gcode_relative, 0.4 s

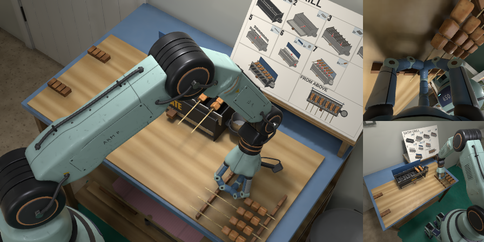R 371 -247 26, -42 1 -91, -91 4 42, 0, tips 0 -8 132, 6 4 132, -6 4 131. Base. Camera -261 -525 1242, 49 34 -80, 58 -82 0

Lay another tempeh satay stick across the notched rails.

G91 G1 X0.1 Y1.1 Z9.6
M100 (thumb) 0.0 -2.8 2.6
M100 (index) 5.2 2.8 4.7
M100 (middle) -3.8 1.9 2.9
